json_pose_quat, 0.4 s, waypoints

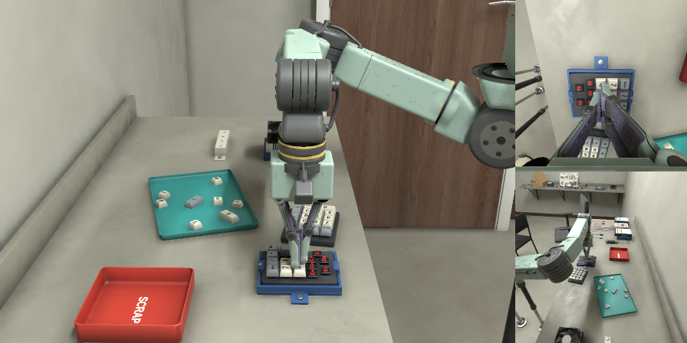R 548 311 49, 1 1 -100, 99 14 1, 0. Base. Camera 467 1071 498, 17 -91 -39, -98 -18 -1
{"arm": {"position": [0.548, 0.311, 0.049], "rotation": [0.000, 0.654, 0.757, 0.005], "gripper": 0.000}, "base": [0.000, 0.000, 0.000]}

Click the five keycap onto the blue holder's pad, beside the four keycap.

{"arm": {"position": [0.559, 0.294, 0.067], "rotation": [0.006, 0.647, 0.762, 0.023], "gripper": 0.022}}
